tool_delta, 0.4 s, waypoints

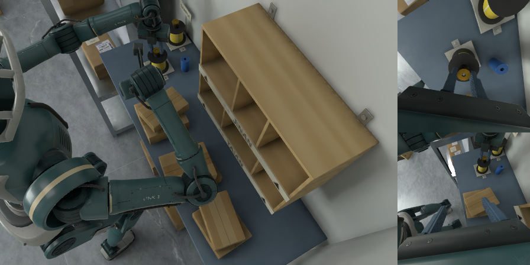R -155 740 514, -25 82 51, 90 0 44, 82. L -143 939 823, 1 100 0, 99 -1 -16, 29. Base. Camera 1053, 2 90 44, 100 -2 0

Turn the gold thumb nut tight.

R500500500 L499498500500500607471 B500500500
